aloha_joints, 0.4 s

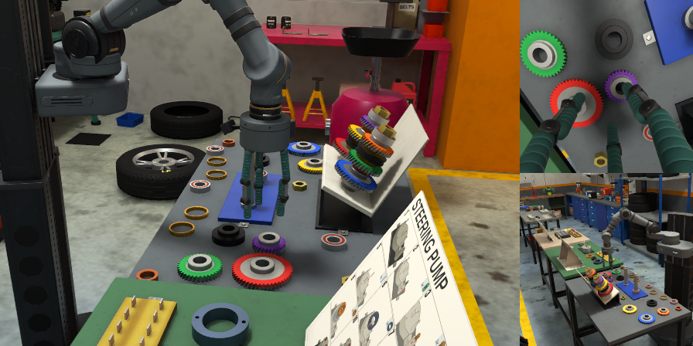R joints 75 -40 51 94 -10 42 -46, 434 -384 73, 0 1 -100, 0 100 1, 64. Torso joints 825. Base. Camera 216 -1430 583, 18 91 -38, 98 -19 2
[1.304, -0.692, 0.883, 1.639, -0.183, 0.729, -0.810, 0.50, 0.825, 0.000, 0.000, 0.000]

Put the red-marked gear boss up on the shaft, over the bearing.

[1.293, -0.537, 1.087, 1.402, -0.197, 0.757, -0.954, 0.50, 0.825, 0.000, 0.000, 0.000]
